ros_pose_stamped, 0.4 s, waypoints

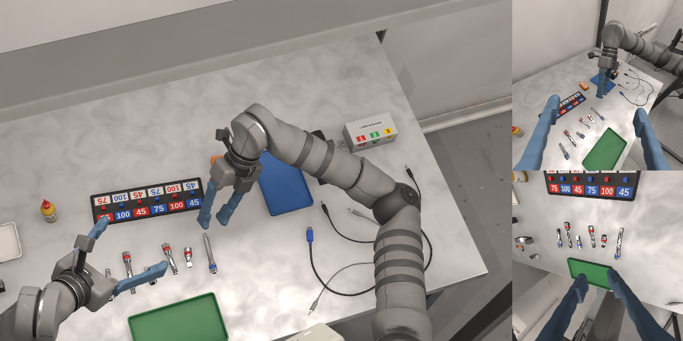R 491 -54 1031, -28 42 -86, 9 -89 -46, 34. L 399 139 1243, 47 -70 -54, -83 -55 0, 124. Camera -168 212 2703, 39 -21 -89, -34 -94 7
right_pose: {position: {x: 0.4906, y: -0.0538, z: 1.0311}, orientation: {x: -0.962, y: -0.075, z: 0.129, w: 0.227}}
right_gripper: {position: 0.0337}
left_pose: {position: {x: 0.3994, y: 0.1393, z: 1.2431}, orientation: {x: 0.773, y: -0.415, z: 0.422, w: 0.227}}
left_gripper: {position: 0.1240}

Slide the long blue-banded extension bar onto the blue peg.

right_pose: {position: {x: 0.4960, y: -0.0466, z: 0.9426}, orientation: {x: -0.956, y: 0.021, z: 0.287, w: 0.060}}
left_pose: {position: {x: 0.3994, y: 0.1395, z: 1.2431}, orientation: {x: 0.773, y: -0.415, z: 0.422, w: 0.228}}
